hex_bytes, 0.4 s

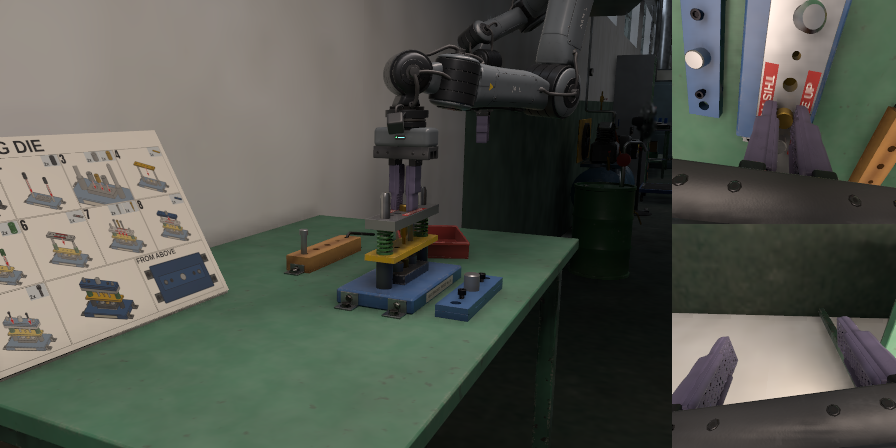R 415 93 1868, 0 100 0, -27 0 -96, 94. L 114 160 1071, -1 100 -1, -89 0 46, 16. Base. Camera 1160, 0 18 98, 100 0 0

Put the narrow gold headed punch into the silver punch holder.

800800800800800800000803800810800800800AF2800800800
